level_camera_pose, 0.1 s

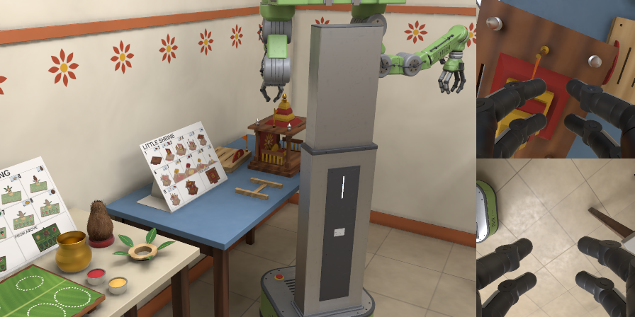R 997 494 2297, 0 100 0, 93 0 36, 40, tips 18 -28 147, 18 28 147, -18 27 147, -18 -27 147. L 162 544 2330, -1 100 -7, -98 1 21, 17, tips 19 16 147, 18 -16 147, -18 -16 146, -18 16 146. Base. Camera 895, 0 34 94, 100 0 0
R749624824500600500593500536040t500500500i500500500m500500500r500500500 L540636833499600493402501521017t500500500i500500500m500500500r500500500 B500500500

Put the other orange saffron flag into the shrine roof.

Rt501500500 L532640838501600495400500498016t500500499i500501500
